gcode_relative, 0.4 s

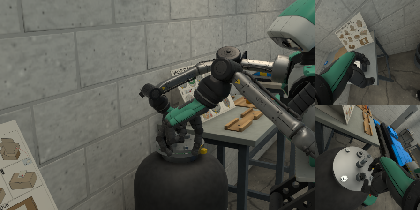R 524 -124 70, 0 0 -100, -64 -77 0, 16, tips 17 25 107, 17 68 107, 6 43 74, -10 40 64, -21 39 60. L 339 399 231, 0 -1 -100, -99 -17 1, 44, tips 15 -17 125, 24 -76 125, 6 -77 125, -10 -40 66, -22 -39 60. Base. Camera 104 1205 567, 33 -91 -26, -94 -34 -3

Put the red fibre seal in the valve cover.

T1 G91 G1 X-11.7 Y-1.3 Z31.9 A0.1 B-0.2 C23.1 S15.9
T1 M100 (ring) 0.0 0.0 1.9
T2 G91 G1 X0.0 Y0.0 Z0.0 A0.0 B0.0 C0.0 S44.1
